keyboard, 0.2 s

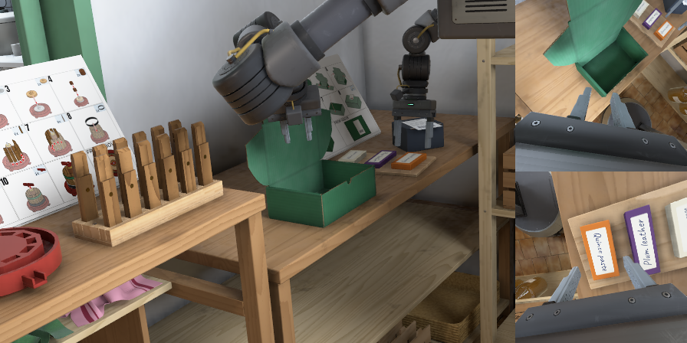R 380 537 1944, -12 98 -17, -83 0 56, 78. L 50 376 1513, 6 84 54, 100 -5 -4, 36. Base. Camera 1331, -3 28 96, 100 10 0

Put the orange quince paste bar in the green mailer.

R> a9 f18 s11
